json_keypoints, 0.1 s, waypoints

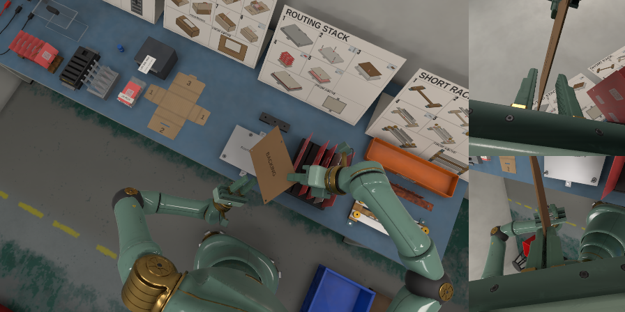R 459 60 307, -17 60 -78, 27 -73 -62, 3. L 412 162 172, 68 -31 66, 27 -74 -62, 28. Base. Camera 290 151 1101, 18 9 -98, 48 -87 0
{"right": {"points": [479.8, -12.4, 400.7, 455.9, 68.0, 314.0, 462.2, 51.4, 299.9]}, "left": {"points": [330.0, 199.4, 92.9, 418.0, 144.3, 157.5, 405.3, 179.3, 187.1]}, "base": [0.0, 0.0, 0.000]}

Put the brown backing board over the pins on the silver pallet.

{"right": {"points": [479.9, -13.1, 400.7, 456.7, 66.4, 313.2, 462.2, 51.7, 300.7]}, "left": {"points": [331.2, 198.8, 93.7, 419.4, 143.7, 158.3, 406.6, 178.7, 187.9]}, "base": [-0.3, 0.4, 0.000]}
